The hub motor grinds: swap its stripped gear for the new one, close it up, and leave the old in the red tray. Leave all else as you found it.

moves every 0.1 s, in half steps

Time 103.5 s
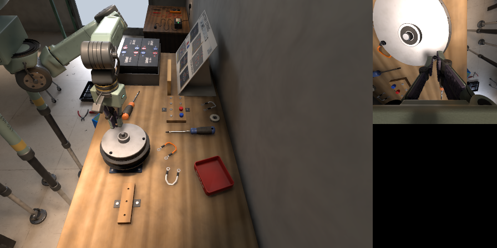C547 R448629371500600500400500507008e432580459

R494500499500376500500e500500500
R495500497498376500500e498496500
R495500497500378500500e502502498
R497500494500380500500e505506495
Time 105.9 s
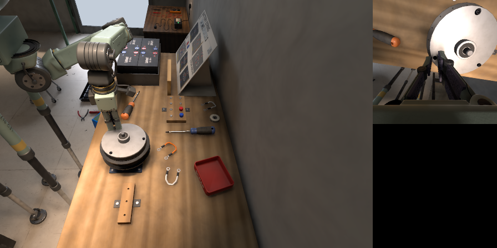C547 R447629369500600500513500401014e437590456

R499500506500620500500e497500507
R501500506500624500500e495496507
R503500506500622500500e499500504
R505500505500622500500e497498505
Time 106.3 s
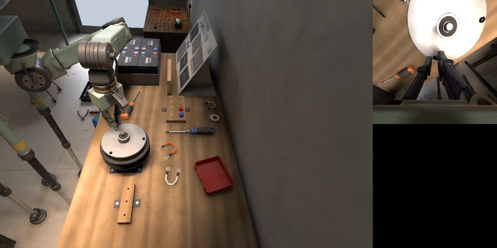C547 R447629370500600500431500428014e437590457

R507500505500620500500e501506504
R507500503500622500500e498500502
R506500501500620500500e500500500
R506500499500622500500e500500500
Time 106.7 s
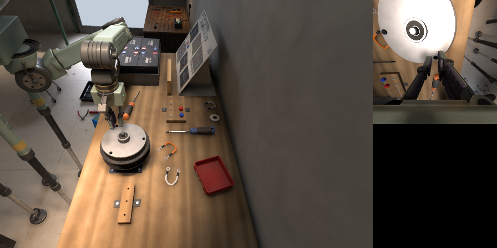C547 R448629371500600500400500509014e437590457

R506500497500620500500e500498500
R506500497500620500500e504504497
R503500495500620500500e502498498
R503500495500622500500e503502495
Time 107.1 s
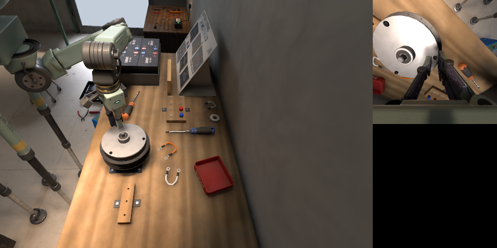C547 R449629370500600500445500584014e437590457

R503500495500620500500e501498496
R501500494500620500500e501496496
R501500492500618500500e503498493
R499500492500620500500e503500493
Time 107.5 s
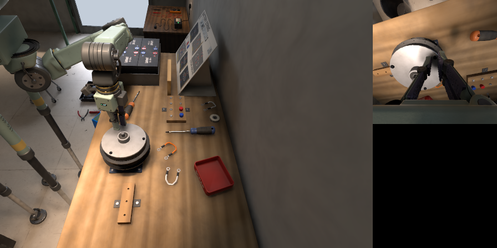C547 R450629368500600500530500595014e438590455

R497502494500622500500e503504495
R495500497500622500500
R495500497500614500500e511522494
R497500496500572500500
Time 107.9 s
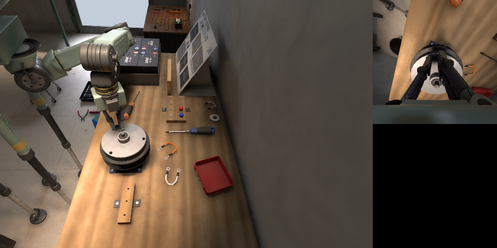C547 R449629368500600500591500542014e439593454

R498500500500526500500
hold
hold
R502500500500450500493e487472506
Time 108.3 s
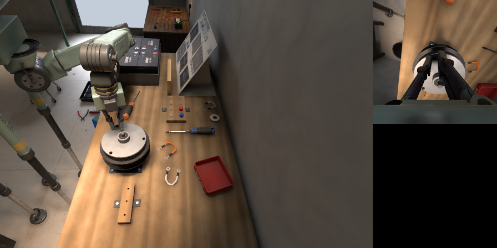C547 R449629368500600500591500541014e440593454

R504500501500400500500
R505498505500382500500
R505498505500380500500
R501500506500380500500e479464508
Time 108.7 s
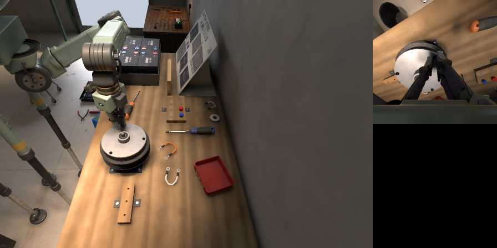C547 R450629369500600500528500596008e435584456

R501500506500378500500e487480508
R499498506500378500497e499502506
R497498505500378500500e497500505
R497500505500380500500e495498505
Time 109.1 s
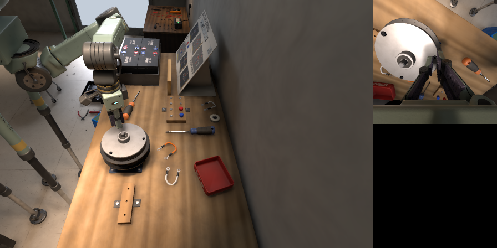C547 R449629370500600500442500581008e433582458

R496500503500380500500e497498505
R494500503500380500500e494492503
R494500501500378500500e498498502
R494500499500380500500e500502500
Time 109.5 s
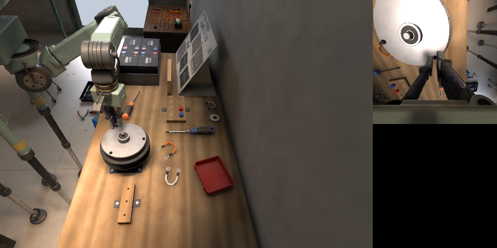C547 R448629371500600500400500505008e432581459

R493500497500380500500e498498500
R495500497500380500500e500498498
R495500495500380500500e502498498
R497500494500380500500e502498498
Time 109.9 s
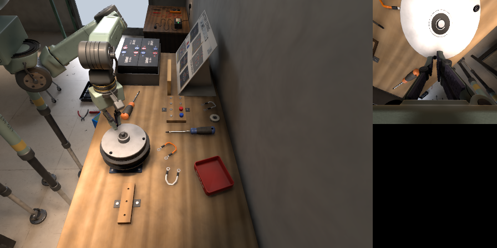C547 R447629370500600500432500426008e432580458

R499500494500378500500e506506497
R499500494500378500500e505506495
R501500494500380498500e501500496
R503500493500376498500e505504495
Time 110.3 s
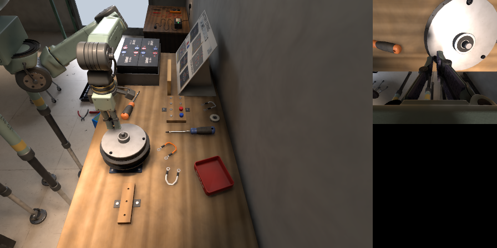C547 R446629369500600500516500401008e433581457

R503500493500380500500e509510494
R505500495500382500500e501498496
R505500495500382500500e497492496
R506500497500378498500e494486499
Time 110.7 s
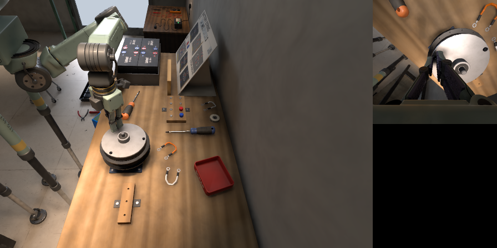C547 R447629368500600500587500451008e433581456

R506500499500386498500
R504500499500430500500
R502500500500474500500
R500500500500496500500
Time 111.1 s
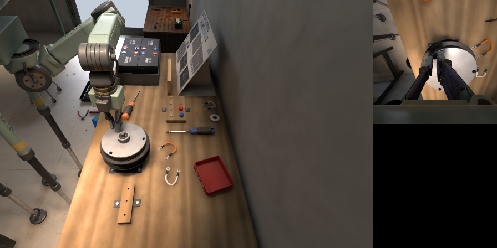C547 R448629367500600500600500491008e431576456

hold
R500500500500508500506
R498500500500550500500e514528501
R496500503500594500500
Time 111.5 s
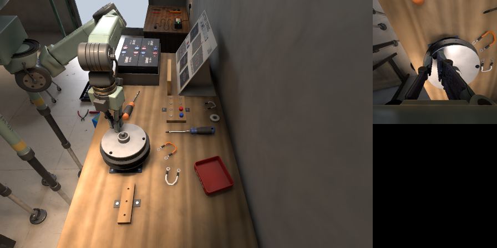C547 R448629368500600500594500467014e432578456

R494500503500618500500
R495500505500620500500e526554497
R495500505500622500500
R497502505500620500500e508522501
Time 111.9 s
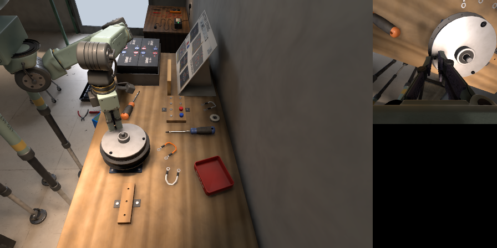C547 R447629368500600499534500406014e437589456

R499500506500622500500e499502504
R499498508502620500500e499502504
R501500506500622500500e497498505
R503502504500622500500e500504502
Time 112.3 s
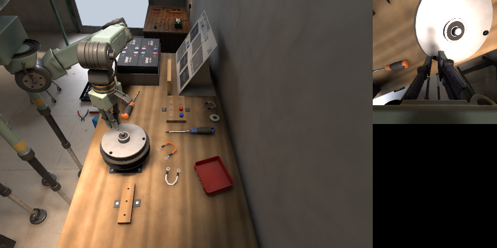C547 R447629370500600500449500414014e437590457

R505500505500622500500e499500504
R507500503500622500500e495492505
R507500503500620500500e498498502
R506500501500620500500e498498502
